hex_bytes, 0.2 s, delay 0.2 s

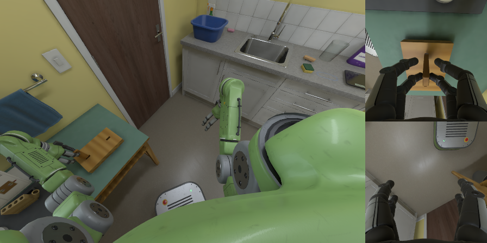R 195 589 377, 0 100 0, -93 0 -36, 126, tips 18 -74 147, 18 74 147, -18 74 147, -18 -74 147. L -609 673 213, 9 99 13, -84 0 54, 32, tips 18 24 146, 18 -24 147, -18 -12 147, -18 13 147. Base. Camera 807, 0 84 55, 100 0 0

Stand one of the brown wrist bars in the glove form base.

800800800800800800000800800800800800800800800800800800800800800800800800800BFE800800800800800800800800800800800800800800800
